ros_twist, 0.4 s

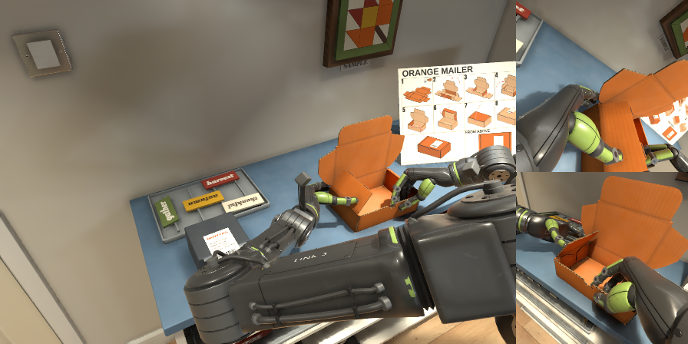R 385 -67 49, 5 49 -87, 96 23 19, 0, tips 16 40 124, 30 56 126, 4 51 125, -12 46 119, -30 57 110. L 474 59 70, -4 -98 -19, -97 -1 24, 96, tips 18 10 122, 21 -106 124, 4 -106 125, -13 -107 122, -28 -104 102. Base. Camera -55 514 620, 75 -33 -58, -42 -90 -4

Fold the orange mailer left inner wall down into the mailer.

right_twist: {linear: {x: -0.001, y: -0.001, z: 0.000}, angular: {x: 0.00, y: 0.00, z: 0.00}}
right_gripper: {position: 0.000}
right_thumb: {thumb_x: 0.002, thumb_y: 0.001, thumb_z: 0.000}
right_index: {index_x: -0.001, index_y: -0.001, index_z: -0.001}
right_middle: {middle_x: 0.000, middle_y: 0.000, middle_z: 0.000}
right_ring: {ring_x: 0.000, ring_y: 0.000, ring_z: 0.000}
right_little: {little_x: 0.006, little_y: -0.003, little_z: 0.000}
left_twist: {linear: {x: -0.004, y: -0.006, z: -0.023}, angular: {x: 0.05, y: -0.27, z: 0.07}}
left_gripper: {position: 0.096}
left_thumb: {thumb_x: 0.000, thumb_y: 0.000, thumb_z: 0.000}
left_index: {index_x: 0.000, index_y: 0.000, index_z: 0.000}
left_middle: {middle_x: 0.000, middle_y: 0.000, middle_z: 0.000}
left_ring: {ring_x: 0.000, ring_y: 0.000, ring_z: 0.000}
left_little: {little_x: 0.000, little_y: 0.000, little_z: 0.000}
cmd_vel: {linear: {x: 0.000, y: 0.000}, angular: {z: 0.000}}
